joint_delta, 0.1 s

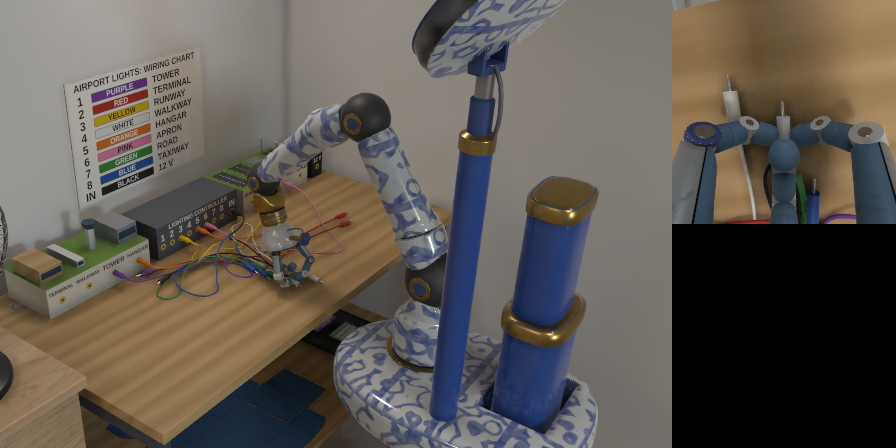R joints 2 26 1 109 -1 64 -51, 415 -10 0, -32 0 -95, 61 77 -21, 17, tips 0 -14 133, 12 8 131, 18 -10 95. Torso joints 393. Base. Camera -513 1217 960, 49 -74 -46, -82 -57 4

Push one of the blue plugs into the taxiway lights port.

R500500500500500500500484t500506497i498498498m500500500 B500500500
